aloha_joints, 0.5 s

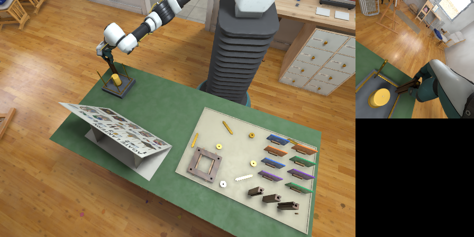R joints 24 56 65 11 -95 83, 343 -740 142, -5 -3 -100, -31 -95 4, 5, tips 15 33 124, 15 62 126, 7 45 62, -10 43 56, -22 42 51. Torso joints 352. Base. Camera 1014 -246 823, -46 -9 -88, -13 99 -4
[0.411, 0.975, 1.136, 0.192, -1.661, 1.447, 0.06, 0.015, 0.033, 0.124, 0.015, 0.062, 0.126, 0.007, 0.045, 0.062, -0.010, 0.043, 0.056, -0.022, 0.042, 0.051, 0.352, 0.000, 0.000, 0.000]

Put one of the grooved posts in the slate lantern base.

[0.410, 0.965, 1.126, 0.184, -1.649, 1.450, 0.00, 0.016, 0.050, 0.119, 0.018, 0.043, 0.119, 0.007, 0.045, 0.062, -0.010, 0.043, 0.056, -0.021, 0.042, 0.051, 0.352, 0.000, 0.000, 0.000]
